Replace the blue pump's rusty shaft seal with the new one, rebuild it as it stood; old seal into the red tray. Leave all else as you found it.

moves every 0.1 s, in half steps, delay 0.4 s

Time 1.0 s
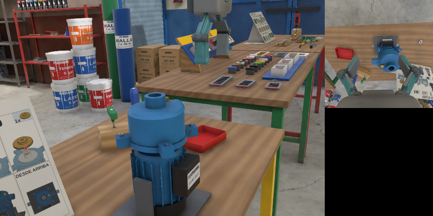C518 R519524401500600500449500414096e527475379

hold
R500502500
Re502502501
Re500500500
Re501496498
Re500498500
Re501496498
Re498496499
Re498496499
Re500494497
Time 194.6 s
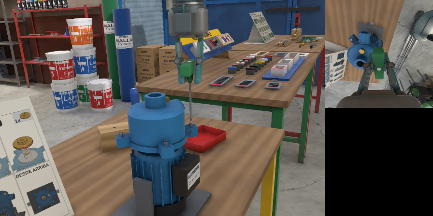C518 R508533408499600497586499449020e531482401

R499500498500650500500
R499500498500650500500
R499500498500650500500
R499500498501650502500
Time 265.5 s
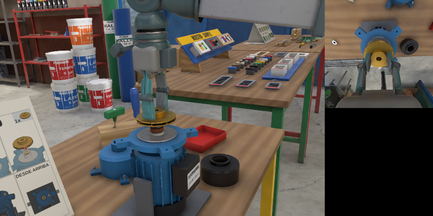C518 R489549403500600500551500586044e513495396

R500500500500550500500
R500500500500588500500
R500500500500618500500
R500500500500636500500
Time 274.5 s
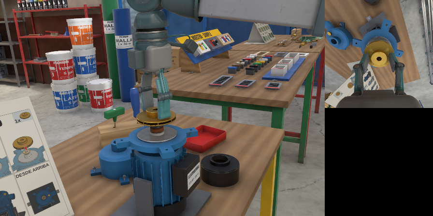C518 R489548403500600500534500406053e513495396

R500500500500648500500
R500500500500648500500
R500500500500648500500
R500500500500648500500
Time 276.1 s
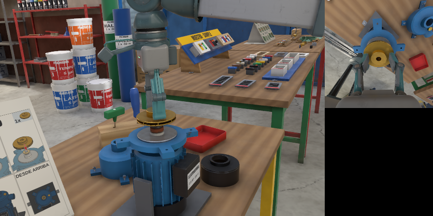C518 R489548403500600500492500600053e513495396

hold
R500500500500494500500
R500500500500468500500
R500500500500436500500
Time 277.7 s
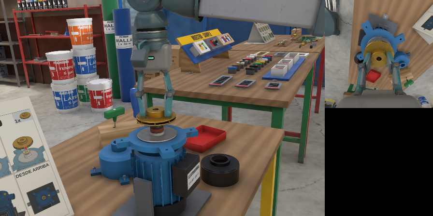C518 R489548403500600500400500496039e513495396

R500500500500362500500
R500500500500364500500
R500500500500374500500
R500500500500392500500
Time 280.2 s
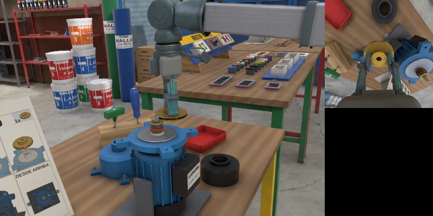C518 R499564441500600500518500402039e520508429

R512618540
R507600524
R503576510
R501544502
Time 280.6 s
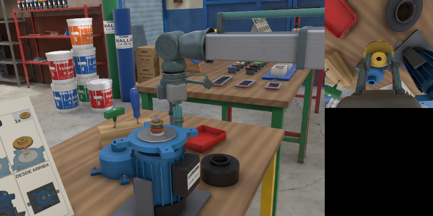C518 R502584452500600500518500402039e523526439

hold
R500504500
hold
hold
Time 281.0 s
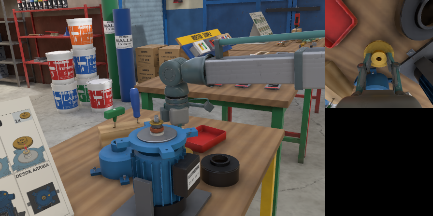C518 R502599455500600500518500402039e523539442

hold
hold
R500496500
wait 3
R502512499
R500524500
R500530500
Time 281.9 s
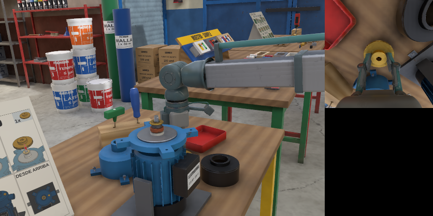C518 R502599455500600500518500402039e523540442

R500526500
R500516500
R500510500500500500515
hold
hold
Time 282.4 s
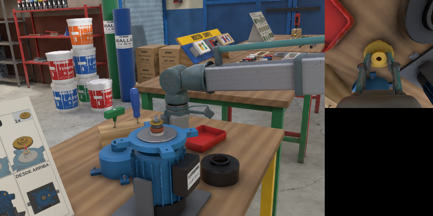C518 R502603455500600500518500402039e523544442

hold
hold
hold
hold
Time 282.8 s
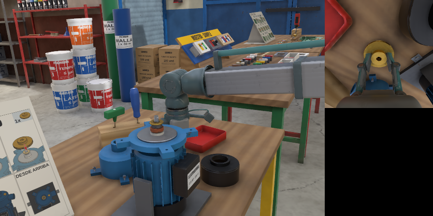C518 R502605455500600500518500402044e523545442

hold
R500474500
R499446498
R500416496
R498398489500498500497
R496384477
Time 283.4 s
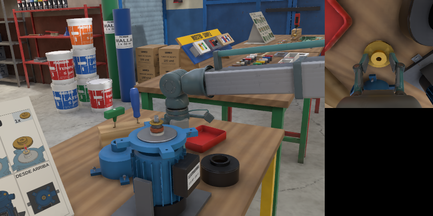C518 R502605455500600500518500402054e523544442

R491376461500496500495
R485376444
R482380430500496500500
R480384423
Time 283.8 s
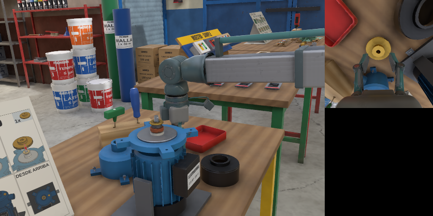C518 R502591454500600500518500402054e523530440

R479388417500496500495
R478396408
R475404399500496500497
R473416391500496500500
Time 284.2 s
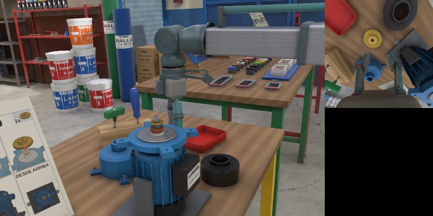C518 R500570445500600500520500402049e521512431

R470430383
R469448377497496499500
R471466380497496499500
R477496407
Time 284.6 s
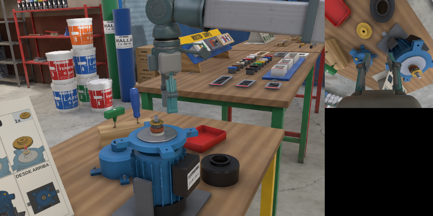C518 R496552429500600501522501403042e518497416

R486520441
R493524472
hold
hold
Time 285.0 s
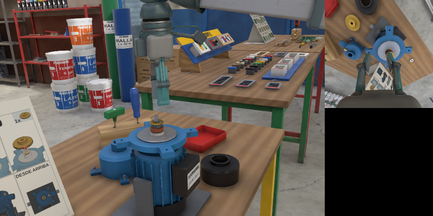C518 R491544409500600500525500403042e513491399

hold
hold
R500514500
R500526500
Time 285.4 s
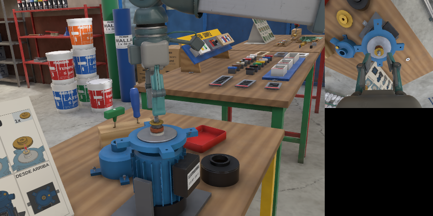C518 R489547403500600500525500403042e513494396

R500532500
R500530500
R500526500
R500522500
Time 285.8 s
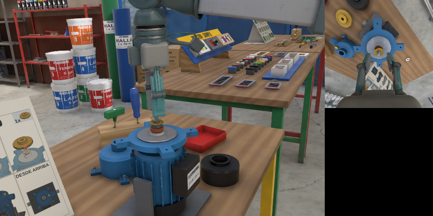C518 R489548403500600500525500403042e513495396

R500516500
hold
hold
R500500500500500500484
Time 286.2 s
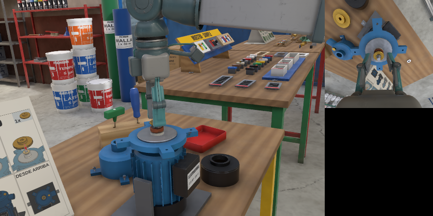C518 R489553403500600500525500403042e513499396

hold
hold
hold
hold
hold
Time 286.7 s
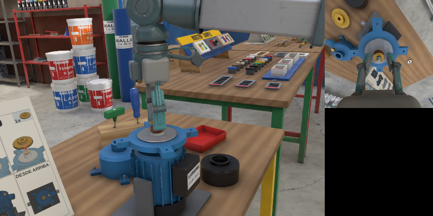C518 R489554403500600500525500403042e513500396

hold
hold
R500482500
R503462501
R514442504
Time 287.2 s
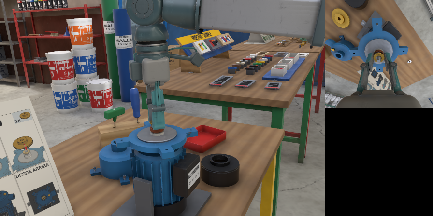C518 R489554403500600500525500403028e513500396

R530438508
R558462515
R580496522
R588532523
R579552520
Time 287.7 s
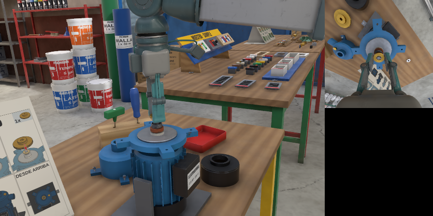C518 R491548404500600500525500403028e515493396

R552558513
R527552507
R508532502
hold
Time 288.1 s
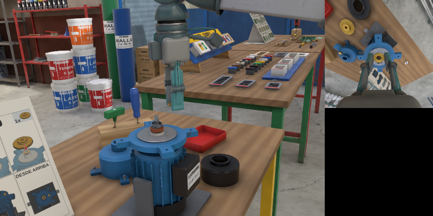C518 R503547407500600500525500403028e528496399

R500506500
R500502500
hold
hold
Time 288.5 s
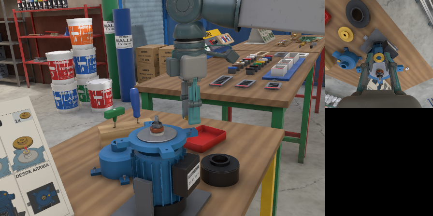C518 R508555408500600500525500403028e531501399

R500512500
R500526500
R500532500
R500528500
R500518500
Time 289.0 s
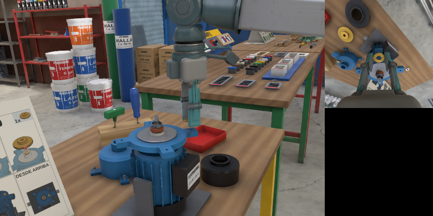C518 R508556408500600500525500403028e531502399

R500510500500500500511
hold
hold
hold
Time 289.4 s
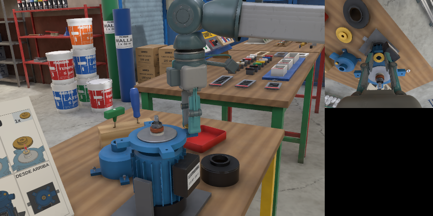C518 R508560408500600500525500403028e531506399

hold
hold
R500474500
R497448499
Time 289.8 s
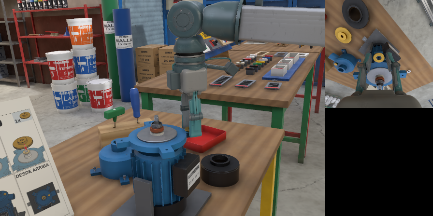C518 R508561408500600500525500403040e531507399

R478420494
R453410488500500500495
R421424480
R401446475
R412484477
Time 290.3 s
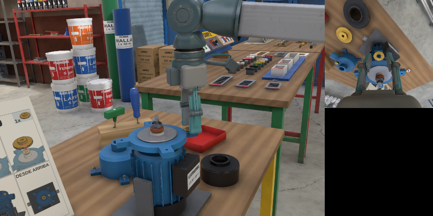C518 R508556408500600500525500403040e530500399

R440512484
R471520494
hold
R496504498
